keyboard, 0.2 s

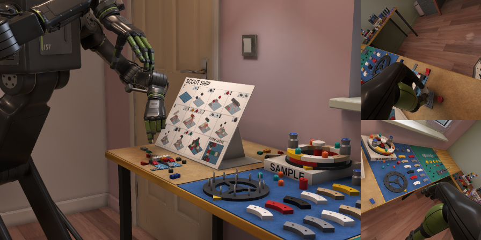R -132 69 1257, 0 100 0, 91 0 -42, 96, tips 15 -12 123, 21 106 124, 4 106 125, -13 107 122, -28 104 102. L -106 344 1585, 1 100 2, 4 -2 100, 3, tips 15 -35 123, 16 -60 125, 7 -45 62, -10 -42 56, -22 -42 51. Base. Camera 416, 0 17 98, 100 1 0

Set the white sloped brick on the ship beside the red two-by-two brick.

L> d7 r2 s9 i1 q8 x3
